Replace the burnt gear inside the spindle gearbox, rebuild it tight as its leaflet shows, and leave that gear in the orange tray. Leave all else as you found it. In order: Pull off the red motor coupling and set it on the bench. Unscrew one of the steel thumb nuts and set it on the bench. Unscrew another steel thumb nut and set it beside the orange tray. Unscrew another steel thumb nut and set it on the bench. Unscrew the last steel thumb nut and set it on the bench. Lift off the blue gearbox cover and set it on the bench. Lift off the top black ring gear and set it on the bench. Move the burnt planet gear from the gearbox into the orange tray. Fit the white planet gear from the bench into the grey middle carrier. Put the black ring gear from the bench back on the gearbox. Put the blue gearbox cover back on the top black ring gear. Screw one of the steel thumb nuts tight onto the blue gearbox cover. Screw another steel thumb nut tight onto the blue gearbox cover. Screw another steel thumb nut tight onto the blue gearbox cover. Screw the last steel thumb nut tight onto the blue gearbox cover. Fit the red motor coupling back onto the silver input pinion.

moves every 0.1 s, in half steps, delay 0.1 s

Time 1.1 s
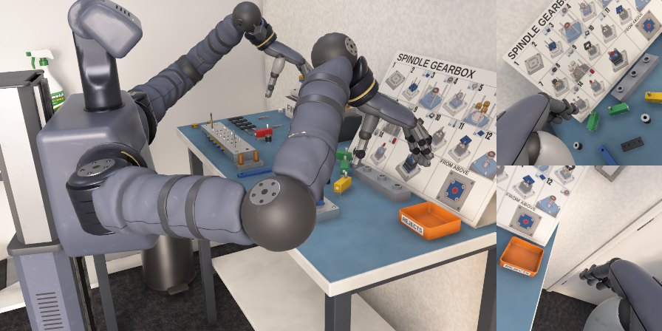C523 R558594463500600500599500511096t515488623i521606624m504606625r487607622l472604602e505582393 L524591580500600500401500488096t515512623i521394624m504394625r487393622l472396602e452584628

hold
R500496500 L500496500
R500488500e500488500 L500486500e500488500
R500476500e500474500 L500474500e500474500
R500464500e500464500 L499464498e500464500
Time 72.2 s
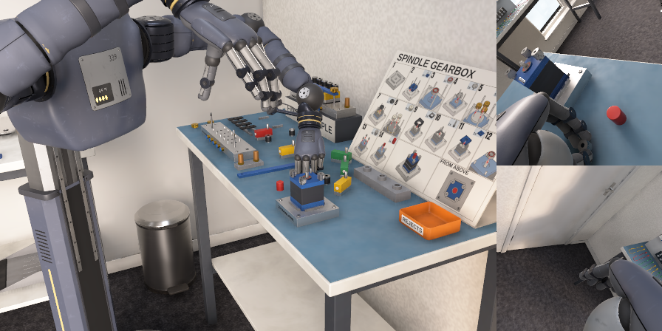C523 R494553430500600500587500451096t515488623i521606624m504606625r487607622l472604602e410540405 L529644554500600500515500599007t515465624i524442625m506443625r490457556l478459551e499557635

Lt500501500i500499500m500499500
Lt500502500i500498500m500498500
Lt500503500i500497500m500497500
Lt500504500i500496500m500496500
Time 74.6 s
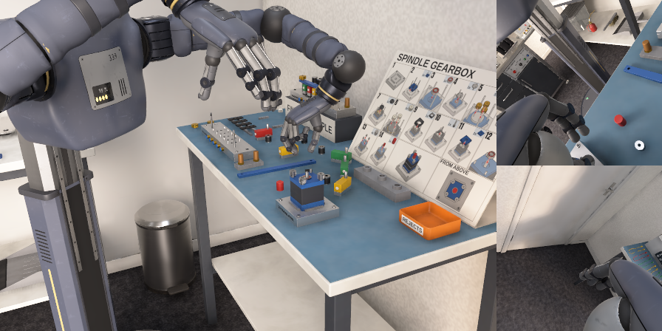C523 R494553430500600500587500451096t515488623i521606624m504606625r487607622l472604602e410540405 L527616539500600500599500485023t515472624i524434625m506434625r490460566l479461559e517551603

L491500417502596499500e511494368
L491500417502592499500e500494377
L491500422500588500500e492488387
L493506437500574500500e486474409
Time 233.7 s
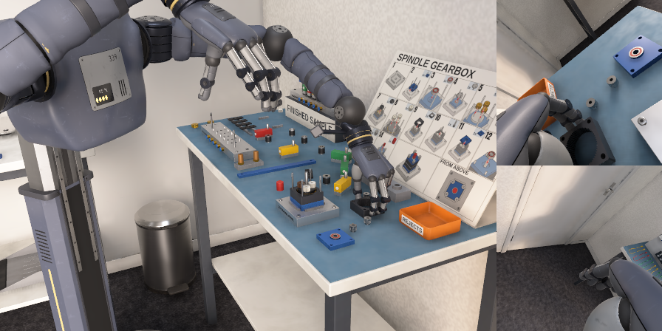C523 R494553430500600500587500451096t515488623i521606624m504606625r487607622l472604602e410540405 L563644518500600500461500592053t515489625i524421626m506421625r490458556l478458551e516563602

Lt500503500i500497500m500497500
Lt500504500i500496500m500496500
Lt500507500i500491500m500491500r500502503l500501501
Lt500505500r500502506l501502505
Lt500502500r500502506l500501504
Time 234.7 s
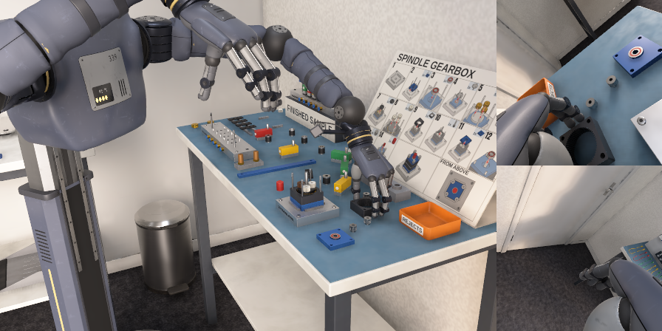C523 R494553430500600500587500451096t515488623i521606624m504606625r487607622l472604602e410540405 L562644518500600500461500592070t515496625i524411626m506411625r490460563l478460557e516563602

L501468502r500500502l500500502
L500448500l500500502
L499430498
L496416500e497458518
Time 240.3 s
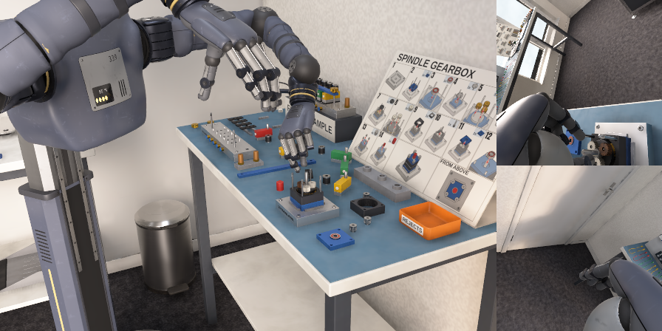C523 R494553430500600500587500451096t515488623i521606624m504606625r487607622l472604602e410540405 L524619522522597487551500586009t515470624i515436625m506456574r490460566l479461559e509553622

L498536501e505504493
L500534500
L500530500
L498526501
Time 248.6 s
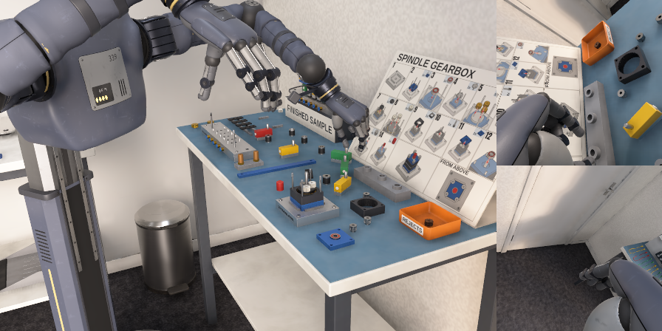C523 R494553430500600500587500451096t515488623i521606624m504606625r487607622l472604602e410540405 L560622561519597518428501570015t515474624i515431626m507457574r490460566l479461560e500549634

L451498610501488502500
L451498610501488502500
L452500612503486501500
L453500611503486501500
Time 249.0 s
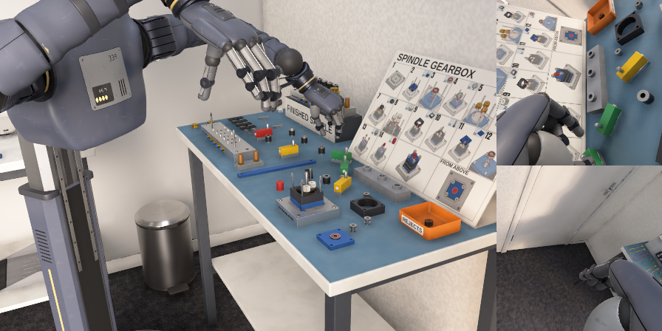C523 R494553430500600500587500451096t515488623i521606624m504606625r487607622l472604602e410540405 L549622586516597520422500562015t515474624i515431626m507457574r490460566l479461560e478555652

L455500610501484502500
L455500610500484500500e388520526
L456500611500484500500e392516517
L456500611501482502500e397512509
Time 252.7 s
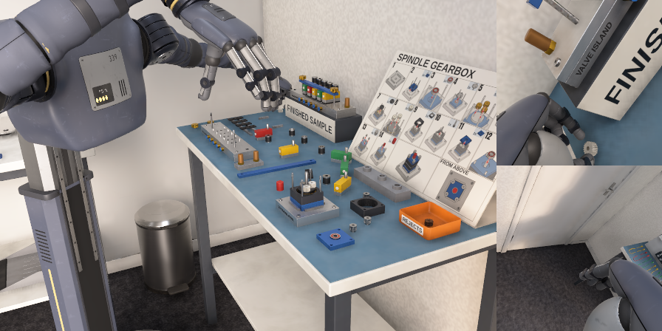C523 R494553431500600500587500451096t515488623i521606624m504606625r487607622l472604602e410540405 L525643727495597526402500481009t515470624i515436625m507457574r490460566l479461559e449576658

L500502500i500499500
hold
hold
Lt500494499i500503500
Li500504500
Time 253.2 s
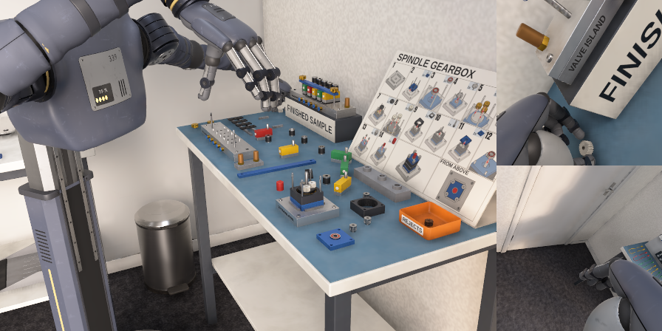C523 R494553430500600500587500451096t515488623i521606624m504606625r487607622l472604602e410540405 L525645727495596526402500481010t515471625i515435625m507457574r490460567l478461560e450577657

Lt500494500
Lt500496500i500504500
Lt500499499i500502499r500500499
Lt501496498i501505498m500500498r500500497l501500498
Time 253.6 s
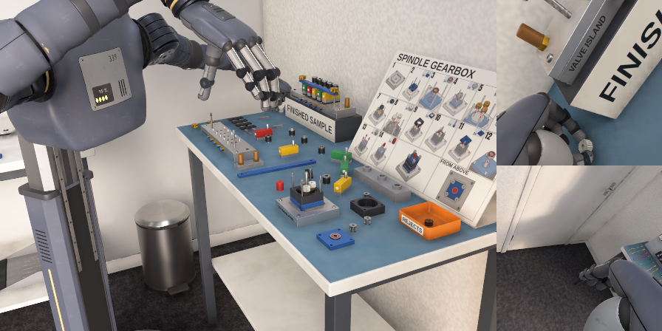C523 R494553430500600500587500451096t515488623i521606624m504606625r487607622l472604602e410540405 L525645727495596526402500481004t515466625i515438626m507457574r490460567l478461560e450577658

L500498500m500500497
L500486500t501495499i501505499m500500497r500500497l501500497
L500472500t500495499m500500497r500500497
L499466498m500500497r500500497l500500498
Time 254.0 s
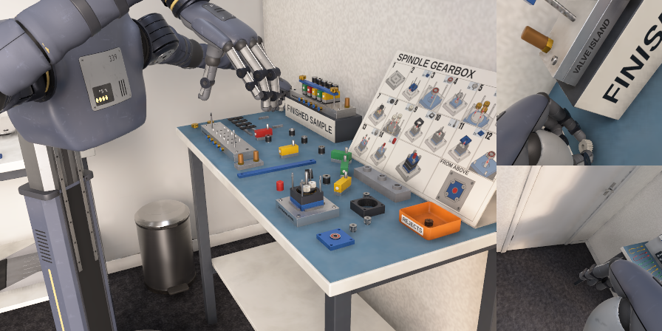C523 R494553431500600500587500451096t515488623i521606624m504606625r487607622l472604602e410540405 L525643727495596526402500481003t515466624i516439625m507457571r490460563l479461557e450577658

L495466496i500504499m500500497l500500498
L479468487500502500500
L460470475m500499498r500499498l500499498
L444466463500504500500
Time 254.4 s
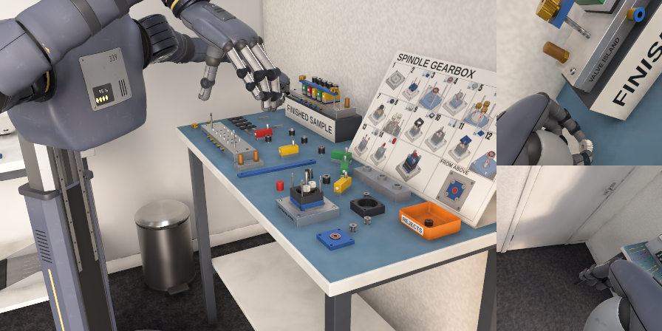C523 R494553430500600500587500451096t515488623i521606624m504606625r487607622l472604602e410540405 L522635725495596526402500482003t515466624i515439625m507456568r490460561l479461555e444573660

L437458456499506498500
L437456440497510499500
L446458423498514501500
L469466407500522500500
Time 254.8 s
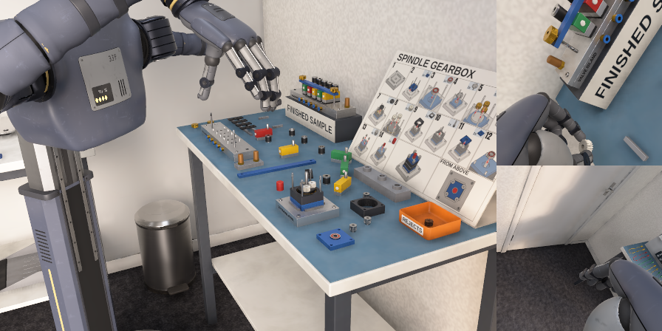C523 R494553431500600500587500451096t515488623i521606624m504606625r487607622l472604602e410540405 L509626713497596526401500488004t515466624i515439625m507456567r490459559l479460554e422567660

L494476395498530501500
L514486390498532501500
L526492390498534501500
L529494391497536499500
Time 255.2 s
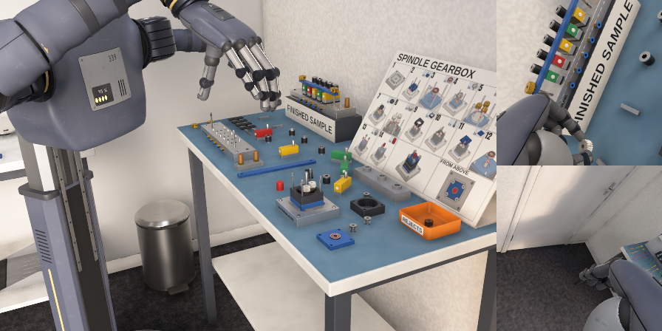C523 R494553430500600500587500451096t515488623i521606624m504606625r487607622l472604602e410540405 L508621690502596527400500510004t515466624i515439625m507456567r490459559l479460554e410562657

L530494392497536499500
L529494391498534501500
L530492390498534501500e520502507
L531492391498534501500
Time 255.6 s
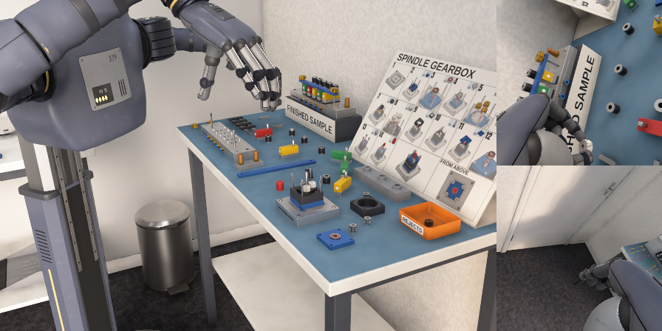C523 R494553430500600500587500451096t515488623i521606624m504606625r487607622l472604602e410540405 L515620666509596525407499535004t515466624i515439625m507456567r490459559l479460554e410561657

L530492392497534499500
L527492392498536501500
L524492391498536501500e546504510
L521494390497536499500
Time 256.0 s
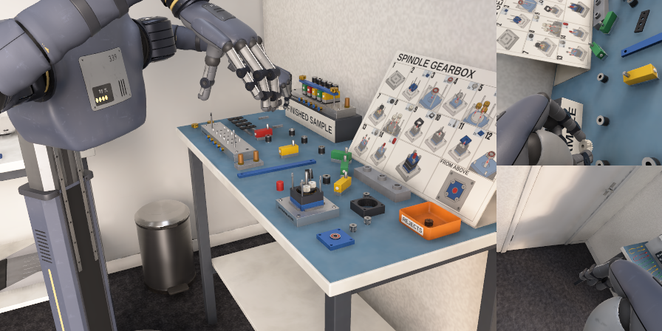C523 R494553431500600500587500451096t515488623i521606624m504606625r487607622l472604602e410540405 L521618642515597522419499559004t515466624i515439625m507456567r490459559l479460554e417560659

L521494390499536498500
L517494390500538500500
L514494390500538500500e569498506
L512496389498538501500e569506504
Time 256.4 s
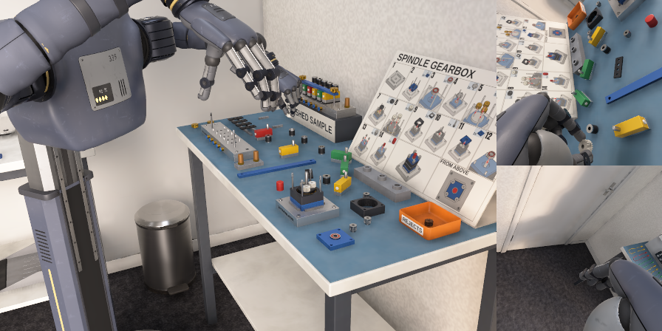C523 R494553430500600500587500451096t515488623i521606624m504606625r487607622l472604602e410540405 L526616617520597516439499580004t515466624i515439625m507456567r490459559l479460554e429560662

L510496390498540501500t502495499r499499500
L505496390499540498500
L503498390500540500500
L500498389498542501500e593490485
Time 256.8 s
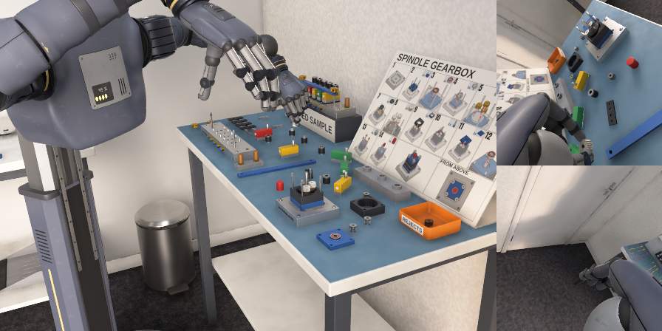C523 R494553431500600500587500451096t515488623i521606624m504606625r487607622l472604602e410540405 L527616592525596509466499594004t516466624i515439625m507456567r490459559l478460554e447559661

L497498388498544501500e599494475
L496498391500542500500
L495498392499542498500
L493500393497542499500
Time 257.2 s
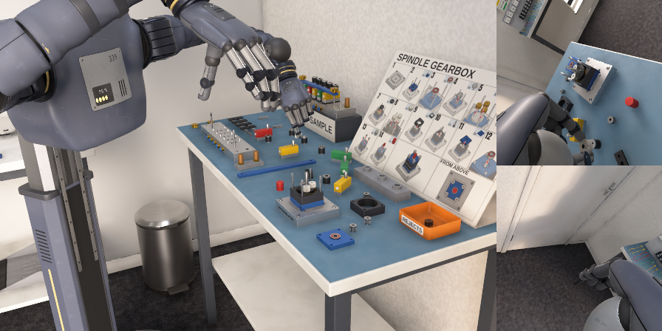C523 R494553430500600500587500451096t515488623i521606624m504606625r487607622l472604602e410540405 L527615567526597501498499600004t516466624i515439625m507456567r490459559l478460554e469556656

L491500394498542501500
L494498395498542501500
L494498395500540500500t499495498
L493500397500540500500e585482411
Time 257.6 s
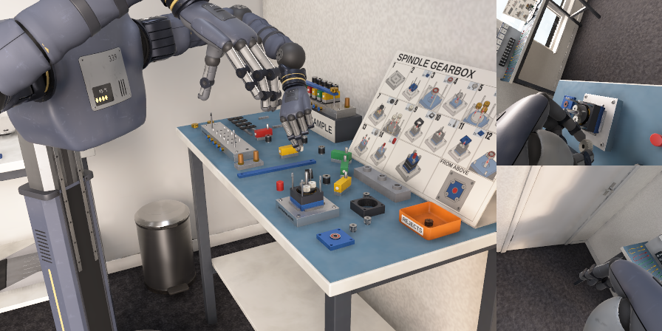C523 R494553430500600500587500451096t515488623i521606624m504606625r487607622l472604602e410540405 L525615543524597492530500595004t516466624i515439625m507456567r490458559l478460554e491552643

L493504405497536499500e570484417
L493512425497522499500
L496522449500510500500
L498526476
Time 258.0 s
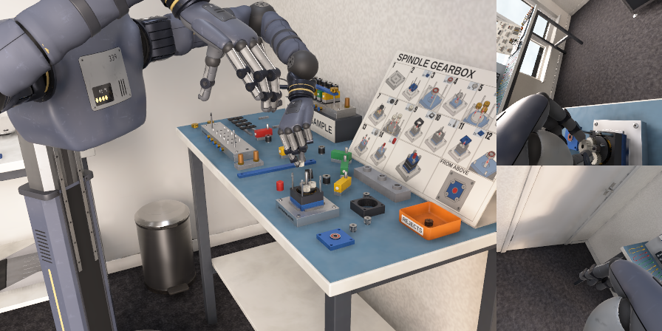C523 R494553430500600500587500451096t515488623i521606624m504606625r487607622l472604602e410540405 L524618524522597487550500586003t515466624i515439625m507456567r490458559l478460554e507550625

L500526496
L499524503
L500522500
L500514500
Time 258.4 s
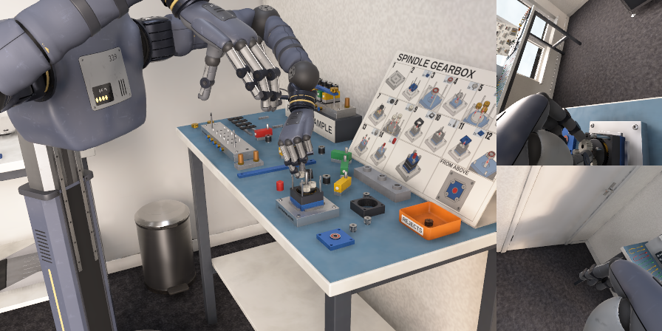C523 R494553431500600500587500451096t515488623i521606624m504606625r487607622l472604602e410540405 L524623522522597487551500586003t515466624i515439625m507456567r490458559l478460554e509552621

hold
hold
hold
L501506502
L501514502
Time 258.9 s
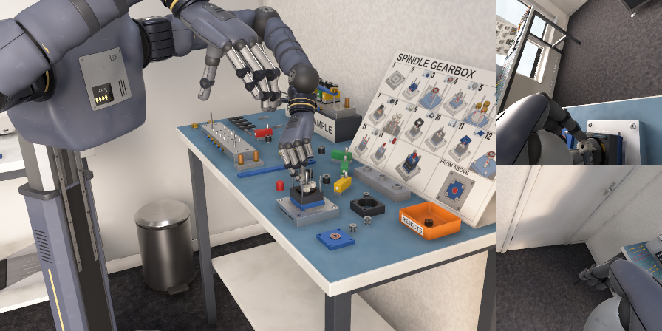C523 R494553430500600500587500451096t515488623i521606624m504606625r487607622l472604602e410540405 L524624522522597487551500586003t515466624i515439625m507456567r490458559l478460554e509552620

L501516502
L501514502
L500508500t502495499
hold
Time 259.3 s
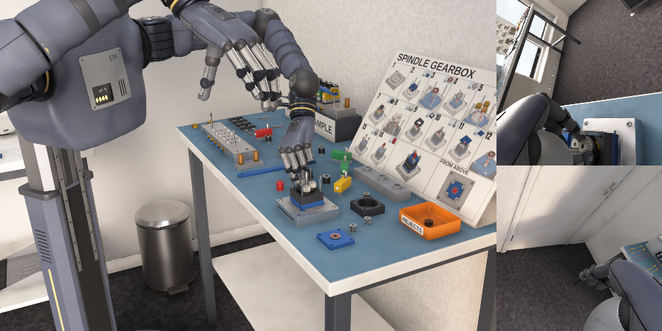C523 R494553430500600500587500451096t515488623i521606624m504606625r487607622l472604602e410540405 L524627523522597487551500586003t515466624i515439625m507456567r490458559l478460554e510554620

hold
L500504500
L500508500
L500506500
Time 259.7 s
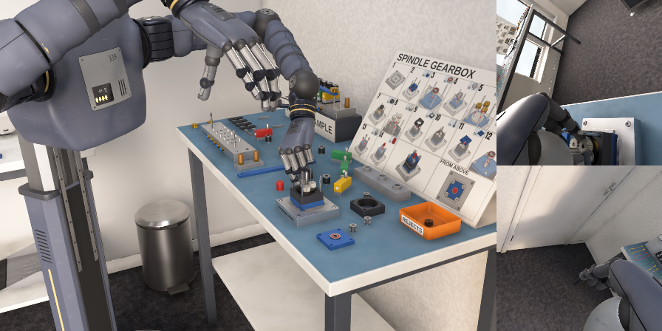C523 R494553430500600500587500451096t515488623i521606624m504606625r487607622l472604602e410540405 L524628523522597487551500586004t516466624i515439625m507456567r490458559l478460554e510554620

hold
hold
Lt500497499i501503499
Lt500499500i500501500
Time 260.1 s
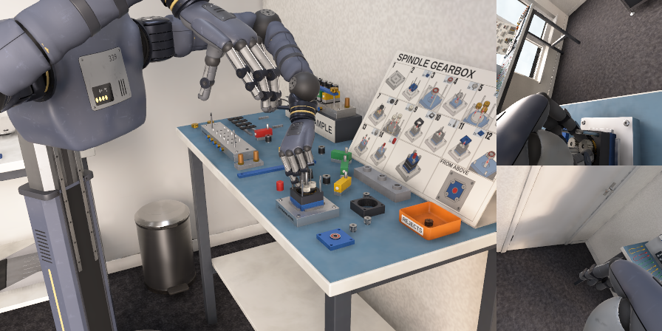C523 R494553430500600500587500451096t515488623i521606624m504606625r487607622l472604602e410540405 L524629523522597487551500586004t516466624i515439625m507456567r490458559l478460554e510554620

Lt500501500i500499500
Lt500502500i499498500
Lt500503500i500497500
Lt500504500i500496500
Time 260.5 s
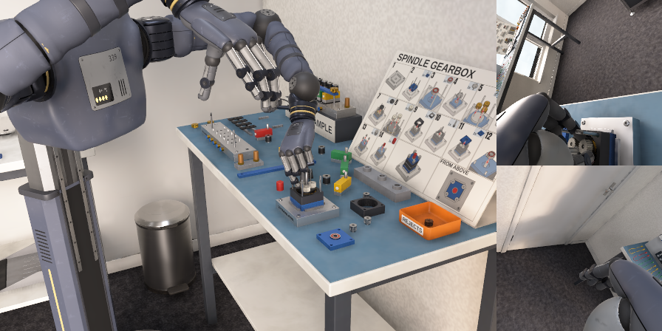C523 R494553430500600500587500451096t515488623i521606624m504606625r487607622l472604602e410540405 L524629523522597487551500586006t516468624i515437625m507456567r490458559l478460554e510554620

Lt500508500i500494500m500501503r500500502l500500502
Lm500502504l500500503
Lm500501504l500500503
Lm499501503r500500502
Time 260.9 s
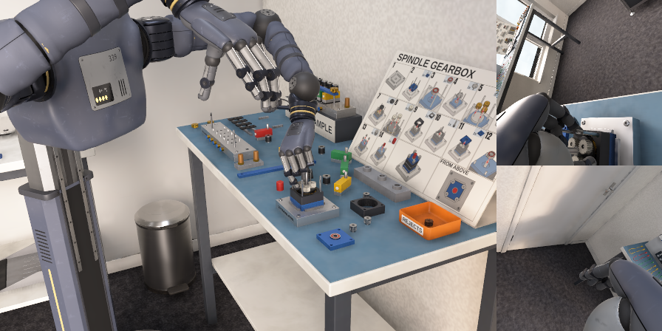C523 R494553430500600500587500451096t515488623i521606624m504606625r487607622l472604602e410540405 L524629523522597487551500586016t516475624i515431625m507457570r490459561l478460556e510554620

Li500499500m499500502l500500502
L500498500m500500502r500500502
L500494500m500499502r500500502
L500480500r500500502
L500466500t500501500
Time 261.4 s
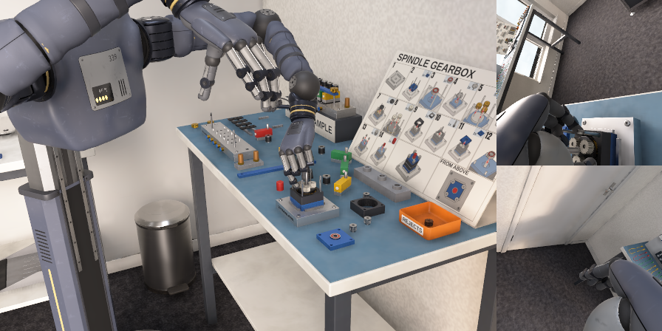C523 R494553430500600500587500451096t515488623i521606624m504606625r487607622l472604602e410540405 L524628523522597487551500586018t516476624i515429625m506457573r490459564l478460558e510554620

L500458500r500501501l501501501e494480506
L500456500500496500500e495480507
L502466496503476505500r500501501e498480504
L507480491505452513500e500476500
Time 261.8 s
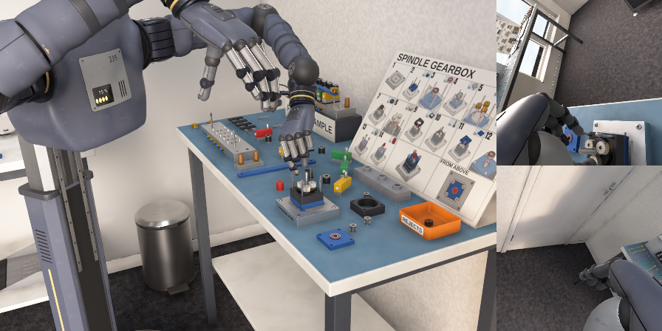C523 R494553430500600500587500451096t515488623i521606624m504606625r487607622l472604602e410540405 L524619523522597488548500588019t515477624i515429625m506457574r490460565l478461559e509551621

L508484490504436519500e501474495
L510482489503428521500
L510480489500426521500
L509482492499428519500
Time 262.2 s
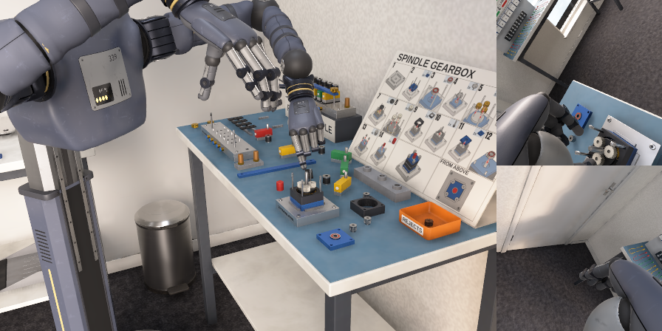C523 R494553430500600500587500451096t515488623i521606624m504606625r487607622l472604602e410540405 L526615521511599500500500600019t515477624i515429625m506457574r490460566l479461559e509545621

L509486495498442517500
L507490496497460511500
L503496498497478506500
hold
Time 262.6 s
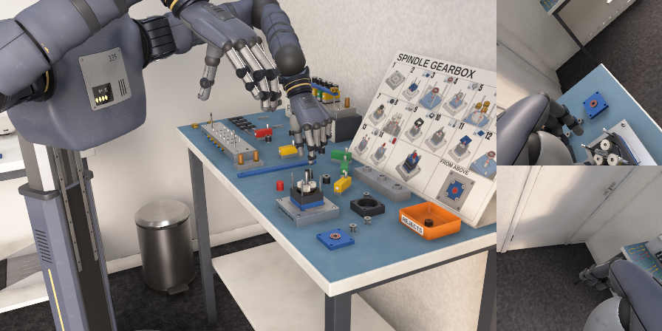C523 R494553430500600500587500451096t515488623i521606624m504606625r487607622l472604602e410540405 L527612520500600500463500593019t516477624i515429625m506457574r490460566l479461559e509544620

L500500500500498500500
hold
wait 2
Lt499503501i500497501m500500503
Lt499512502i501486502m499499516
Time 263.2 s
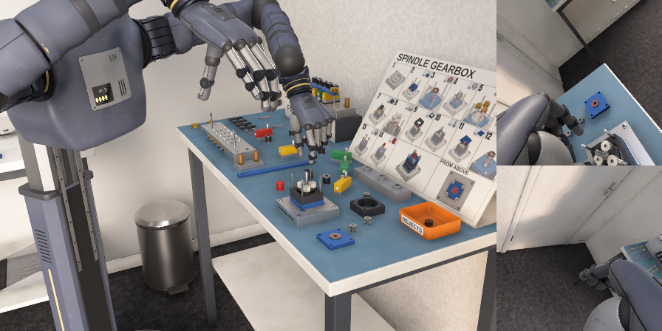C523 R494553430500600500587500451096t515488623i521606624m504606625r487607622l472604602e410540405 L527612520500600500461500592019t515477624i515429625m506457574r490460566l479461559e509544620

Lt499524501i505474501m498482538
Lt500529499i504475499m498449546
Lt501523497i506481497m500445532
Li505490497m502457510
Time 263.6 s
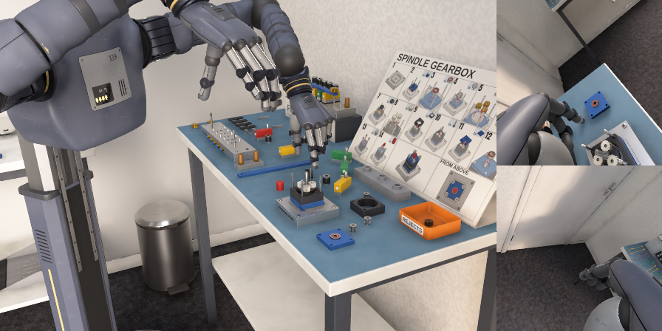C523 R494553430500600500587500451096t515488623i521606624m504606625r487607622l472604602e410540405 L527612520500600500461500592065t514500626i519404627m504437615r490460566l479461559e509544620

Lm502481500
hold
Lt500498501i500501500m500502500
L514500501t500489501i500509500m500512500
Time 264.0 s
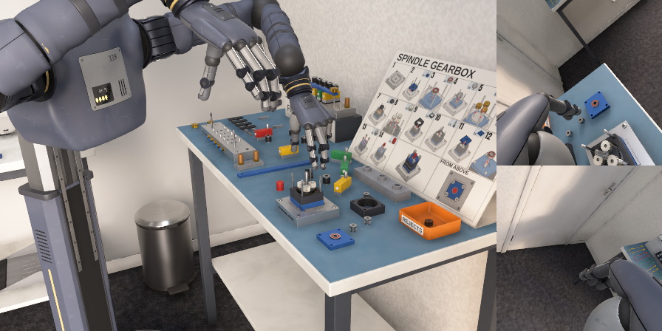C523 R494553430500600500587500451096t515488623i521606624m504606625r487607622l472604602e410540405 L527612520500600500461500592096t515512623i524398625m506395625r490460566l479461559e509544620

L534502499t500488501i500509500e505490488
L558504496t500488501i500507499m500511500e509496481
L580504495i500501499m500505500e512500477
L591510498i500502500m500504500
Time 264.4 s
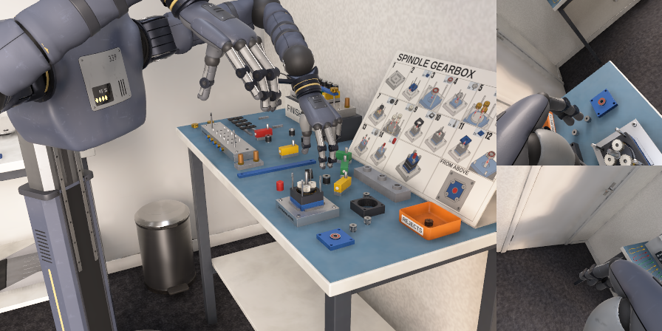C523 R494553430500600500587500451096t515488623i521606624m504606625r487607622l472604602e410540405 L535613519500600500461500592077t515500626i523408626m506407625r490460566l479461559e510543618

L595512496t499503499i500499500m500501500
L588530495t500502500i500504500m500503500r500500499l500500499
L577552497t500499500i500502500m501500500r500500501l501500500
L552568497t500499499l500500501
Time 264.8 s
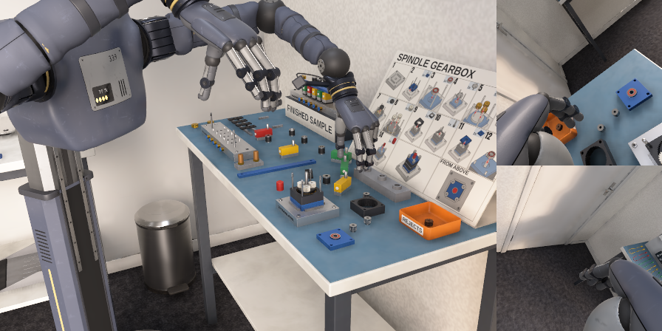C523 R494553430500600500587500451096t515488623i521606624m504606625r487607622l472604602e410540405 L555617518499600500461500592074t515499625i523410626m506411626r490460566l478461559e514547610

L525576499501502497500m500499500r500500501e510536473
L508566502i500499500e507528480
L501546502t500497501i500502500m500502500r500500498l501500499e503518489
L500524500t500498500i501500500m500500499r500500499l501500500
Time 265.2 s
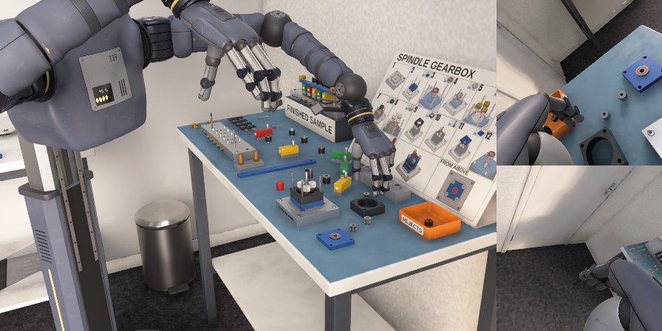C523 R494553430500600500587500451096t515488623i521606624m504606625r487607622l472604602e410540405 L562632518500600501462499593072t515498624i523411626m506411625r490460567l478461560e517554604

Lt500496500i501500500m500502500l500500499
L500500500t500495500i500501500m500502500r500499498l500500498
Lt500501500i500499500m500499501r500500501l500500501
L500502500m500498500r500500501l500500501
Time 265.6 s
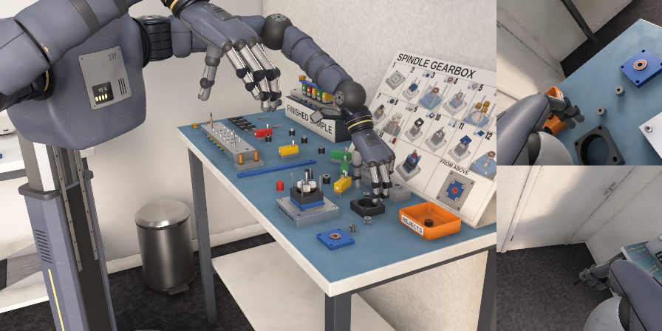C523 R494553430500600500587500451096t515488623i521606624m504606625r487607622l472604602e410540405 L563635518500600500462500593066t515493625i524412626m506413625r490460565l478461559e517556603

L500516500
L500536500
L500542500
L499536498
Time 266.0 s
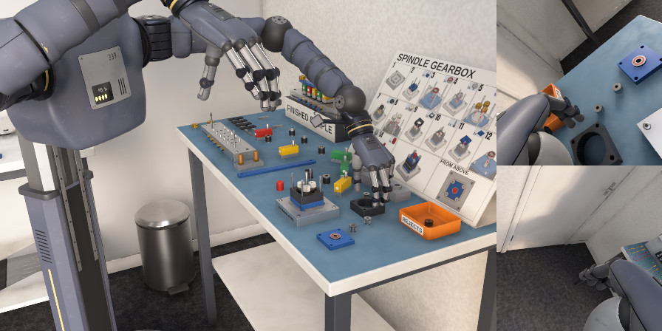C523 R494553430500600500587500451096t515488623i521606624m504606625r487607622l472604602e410540405 L563639518500600500462500593070t515495625i524411626m506411625r490460566l478461560e517558602

L500520500
L498506501
hold
hold
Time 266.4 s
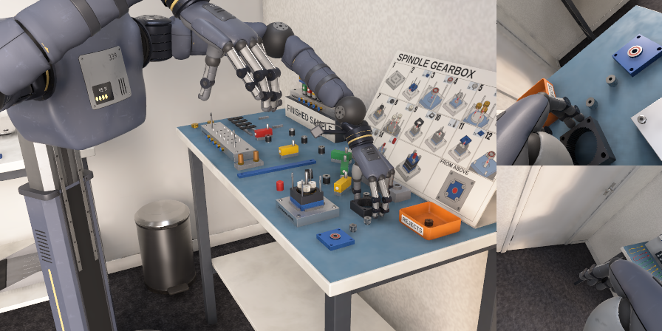C523 R494553430500600500587500451096t515488623i521606624m504606625r487607622l472604602e410540405 L563644518500600500462500593070t515495625i524411626m506411625r490460566l478461560e517561601

Lt500499500i500501500m500503500
Lt500496500i500503500m500505500
L500500500m500505500
Lt500496500i500504500m500505500
